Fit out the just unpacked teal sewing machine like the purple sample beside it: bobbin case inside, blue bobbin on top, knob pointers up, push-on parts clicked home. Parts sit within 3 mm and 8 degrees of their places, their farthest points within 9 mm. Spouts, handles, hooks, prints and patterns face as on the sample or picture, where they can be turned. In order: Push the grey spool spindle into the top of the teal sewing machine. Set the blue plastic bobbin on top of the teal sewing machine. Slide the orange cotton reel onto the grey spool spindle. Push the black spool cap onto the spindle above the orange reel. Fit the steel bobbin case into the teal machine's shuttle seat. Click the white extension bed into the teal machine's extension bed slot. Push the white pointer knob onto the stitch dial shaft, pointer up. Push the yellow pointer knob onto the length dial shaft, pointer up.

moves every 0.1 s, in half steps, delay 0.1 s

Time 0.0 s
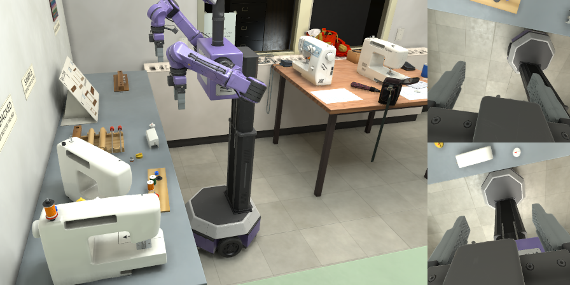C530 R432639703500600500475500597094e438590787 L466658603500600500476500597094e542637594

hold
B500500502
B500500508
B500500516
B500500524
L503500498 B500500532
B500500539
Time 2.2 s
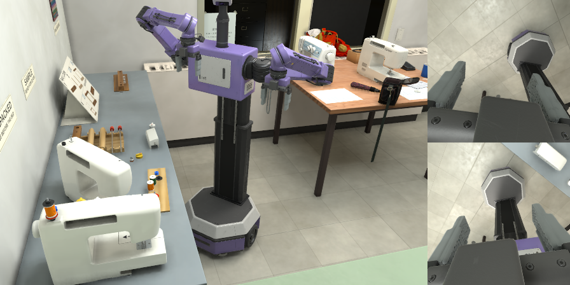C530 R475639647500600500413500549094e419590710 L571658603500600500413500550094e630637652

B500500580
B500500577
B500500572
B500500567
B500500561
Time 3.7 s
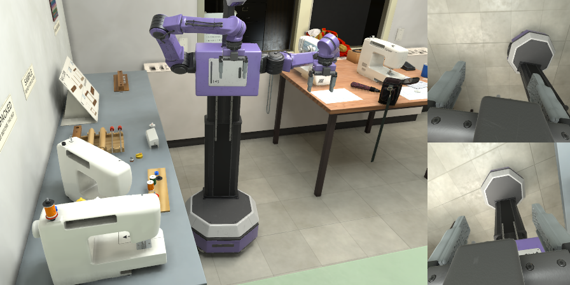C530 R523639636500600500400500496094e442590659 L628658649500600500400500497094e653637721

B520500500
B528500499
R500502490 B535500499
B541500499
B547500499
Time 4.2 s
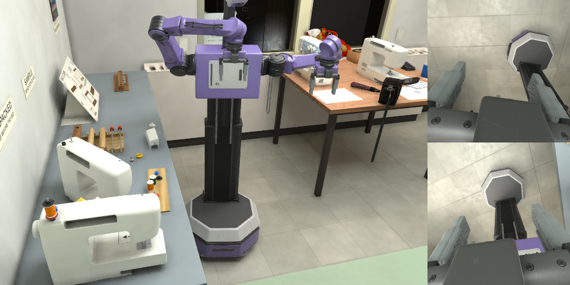C530 R523639625500600500400500496094e442590648 L628658637500600499400500497094e653637710

B553500499
B559500500
B563500500
B567500499
B570500499
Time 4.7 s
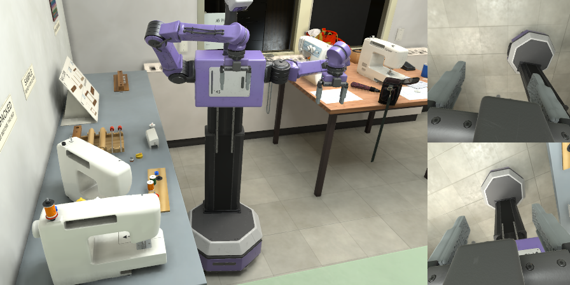C530 R524639596500600500400500496094e443590620 L629658609500600499400500497094e654637681

B572500499
B573500499
B574500499
B573500500
B572500500
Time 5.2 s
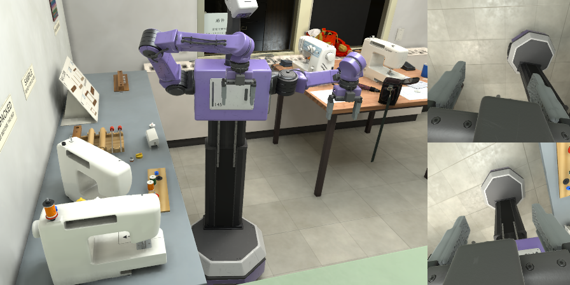C530 R525639558500600500400500497094e444590582 L630658570500600500400500497094e655637642

B570500499
B567500499
B563500499
B559500500
B554500500
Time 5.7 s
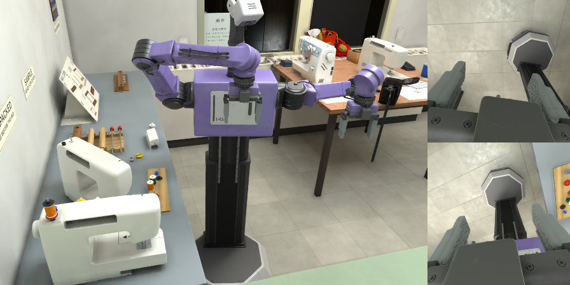C530 R526639521500600500400500497094e446590546 L631658533500600500400500497094e656637606

B548500500
B541500499
B535500499
B528500500
B520500500
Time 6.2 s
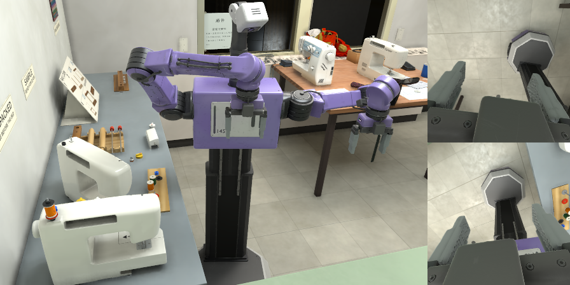C530 R526639496500600500400500497094e446590521 L632658508500600500400500497094e657637581

B512500500
hold
B500500497
B499500491
B500500485
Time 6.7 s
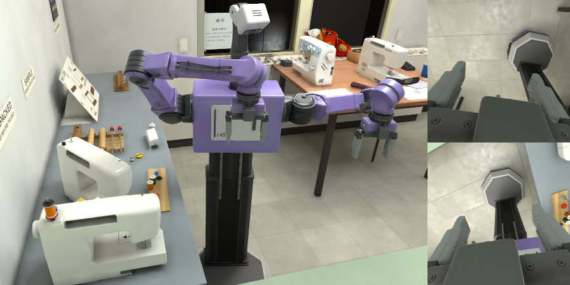C530 R526639491500600500400500497094e446590516 L632658502500600500400500498094e657637575

B500500479
L498502494 B500500473
B500500466
B500500461
L498498501 B500500456
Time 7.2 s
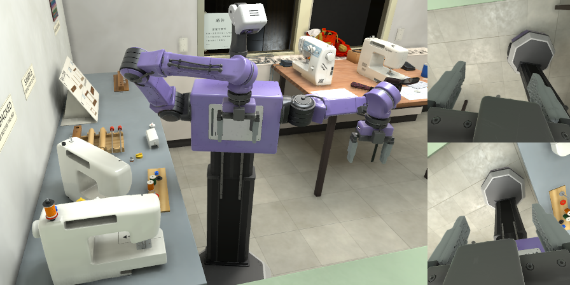C530 R519639491500600500400500506094e441590522 L625658493500600500400500506094e656637564

B500500451
R497500500 B500500446
L498500497 B500500442
B500500437
B500500433
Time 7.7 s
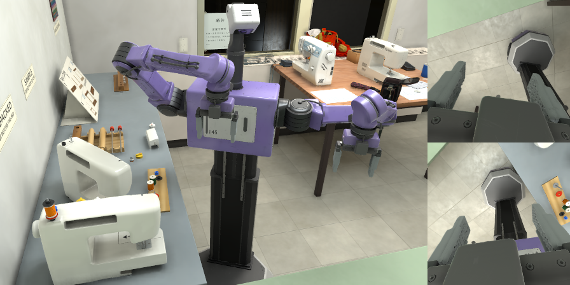C530 R502639494500600500403500524094e431590539 L607658476500600500403500524094e651637539

B500500429
R498500501 B500500426
L498500501 B500500422
B500500420
B500500417
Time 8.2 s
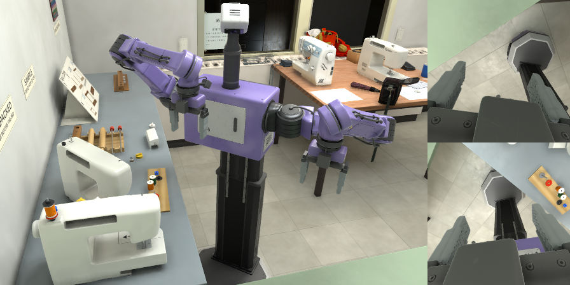C530 R480639503500600500413500549094e424590565 L576658458500600500413500549094e635637507

B500500415
B500500414
B500500413
B500500412
B500500411
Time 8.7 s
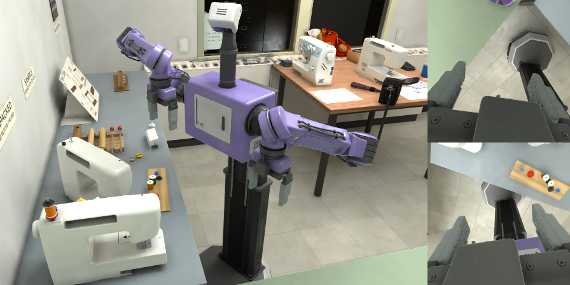C530 R458639520500600500432500573094e423590596 L536658448500600500432500573094e607637476

B500500412
B500500412
B500500413
B500500415
B500500417
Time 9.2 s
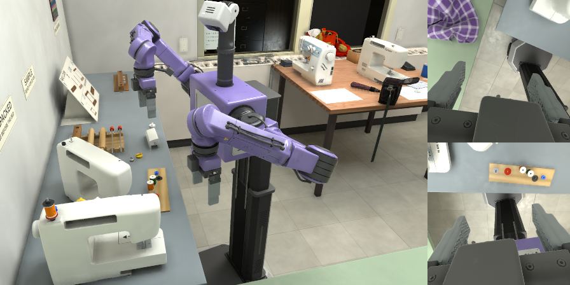C530 R442639544500600500459500591094e433590627 L492658451500600500459500591094e569637455

B500500419
B500500421
B500500425
B500500428
B500500432
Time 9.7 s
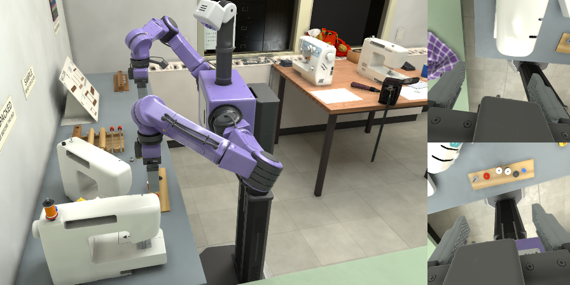C530 R434639570500600500487500599094e451590652 L456658466500600500488500599094e530637447

B500500436
B500500440
B500500445
B500500450
B500500455
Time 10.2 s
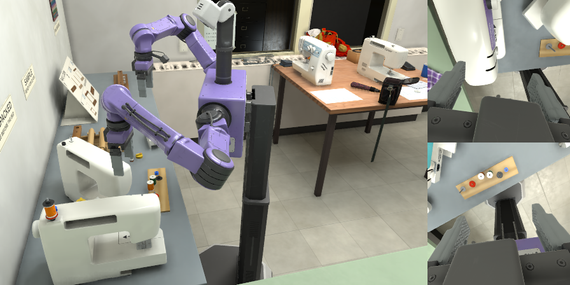C530 R434639590500600500510500599094e469590667 L431658485500600500511500599094e499637449

L502500499 B500500460
B500500466
B500500472
R500500497 B500500477
B500500483
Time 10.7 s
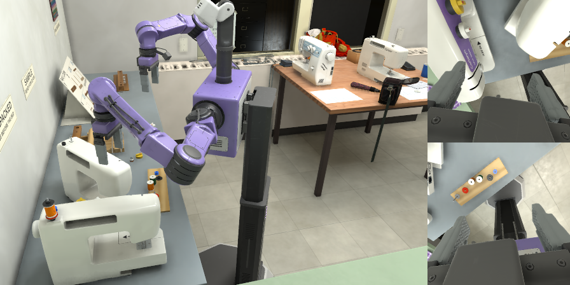C530 R436639603500600500524500597094e482590673 L419658499500600500525500597094e481637454

L502500496 B500500490
B500500496
hold
hold
hold
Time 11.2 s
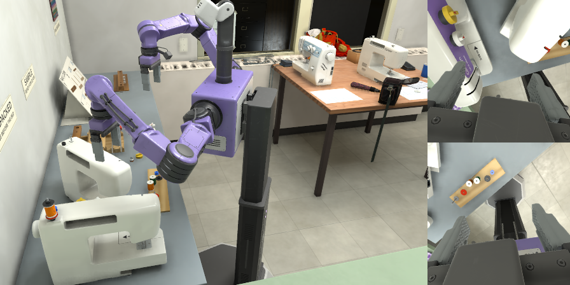C530 R437639606500600500528500596094e485590675 L416658502500600500528500596094e477637455

L500498503
hold
hold
L500500500
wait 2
B496500496
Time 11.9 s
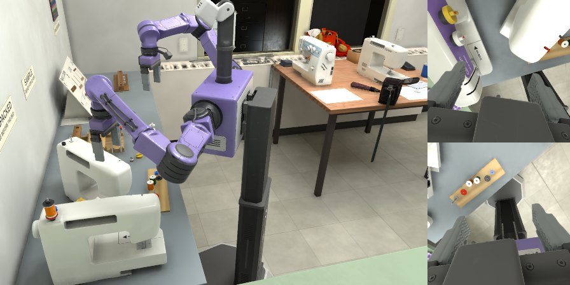C530 R437639606500600500528500596094e485590675 L416658502500600500528500596094e477637455

B485500483
B470501466
L510496503 B461502456
B463501459
B476501475
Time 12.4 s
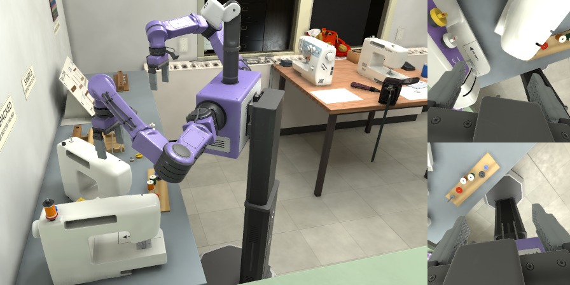C530 R448640609500600500535500593094e502590674 L419659508500600500536500593094e477637456

R493502501
L479508499
hold
R494502502
hold
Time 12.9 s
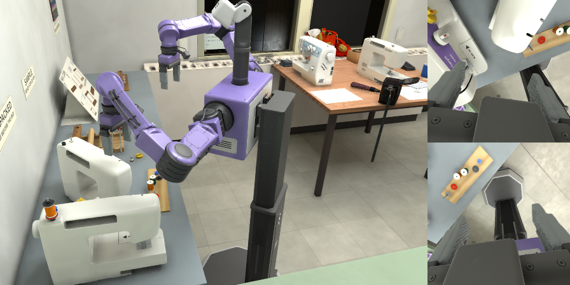C530 R455640611500600500540500592094e513590673 L421659511500600500540500592094e477637457

hold
hold
hold
L493504501
hold
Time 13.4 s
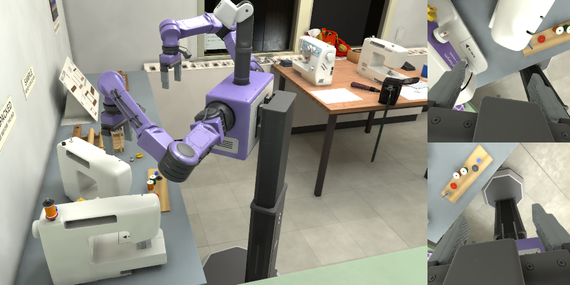C530 R457639611500600500539500592094e512590673 L423658511499600500540500592094e477637457

hold
hold
hold
L501504517
L504510538
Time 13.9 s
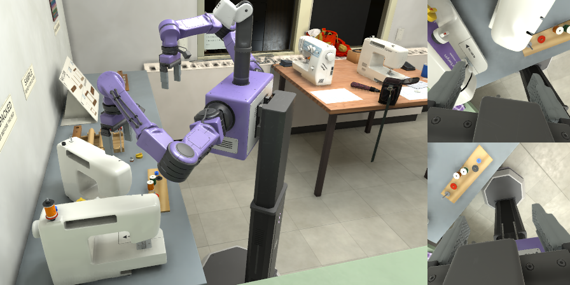C530 R457639611500600500540500592094e512590673 L423658511499600500540500592094e477637457

L512516561499506498500
L519522577497514500460
L518524572494528499460
L515522559492538499460
L512520544490546497480
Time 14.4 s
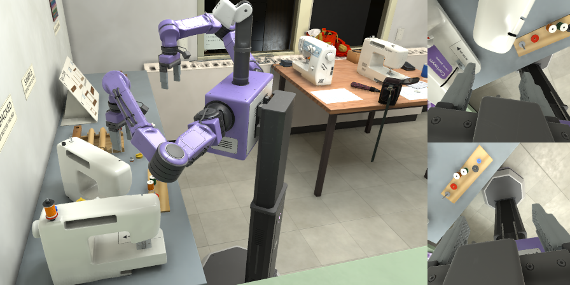C530 R457639611500600500540500592094e512590673 L425661521500600498545502589054e470639459

L511518537490550497500
L510518533492552496500
L510518533492552496500
L509518531492552493500
L510518530492552493500e470502520
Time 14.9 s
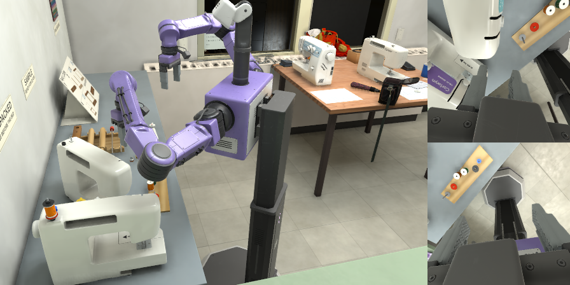C530 R457639611500600500539500592094e512590673 L427665529500600492572506569034e461641464

L509518528492552493500e473500518
L510518525492550493500e476498518
L510520523492550493500
L510520523492550493500
L510520523493552491500
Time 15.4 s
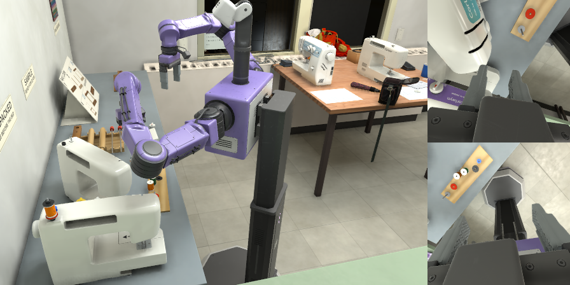C530 R457639611500600500540500592094e512590673 L429669535501599486592505539034e455642468

L510520523493552491500
L509520521494552489500
L509520518494550489500
L509520518494550489500
L511522517494550489500
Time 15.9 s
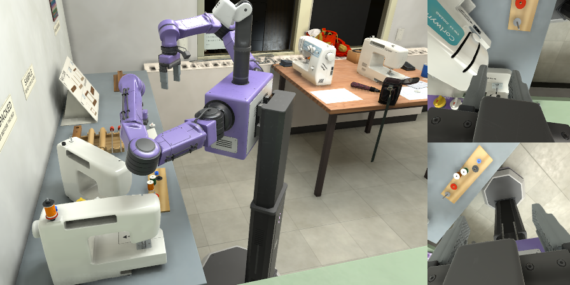C530 R457639611500600500540500592094e512590673 L431673539501598481600500504034e451642471

L511522517496550488500
L509522515496550488500
L509522515496550488500
L508524514495550486500
L508524514496550485500
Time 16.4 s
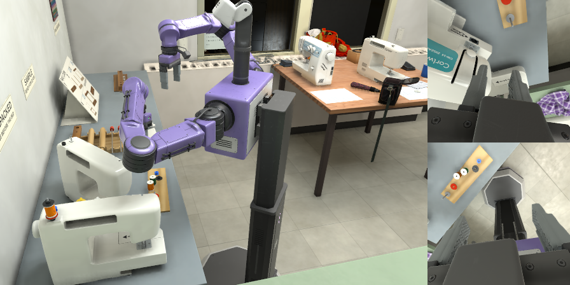C530 R457639611500600500540500592094e512590673 L433678542502597476595491470034e447642475

L509524511496550485500
L509524511497550487500
L509524511497550487500
L510524510498550484500
L510524510498550484500
